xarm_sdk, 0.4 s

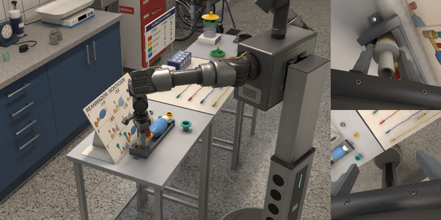R 587 -103 530, 0 0 -100, 0 -100 0, 110. L 432 470 75, 0 0 -100, 92 -39 0, 45. Camera -876 1585 1265, 61 -60 -51, -70 -72 0
right.set_servo_cartesian([586.7, -102.8, 530.2, 180.0, 0.0, 0.0])
right.set_gripper_position(850)
left.set_servo_cartesian([432.0, 469.8, 74.8, -180.0, -0.1, 67.2])
left.set_gripper_position(352)

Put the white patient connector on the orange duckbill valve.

right.set_servo_cartesian([586.6, -102.6, 530.1, 180.0, 0.0, -0.1])
left.set_servo_cartesian([432.1, 470.1, 74.5, -180.0, -0.1, 67.3])
left.set_gripper_position(429)
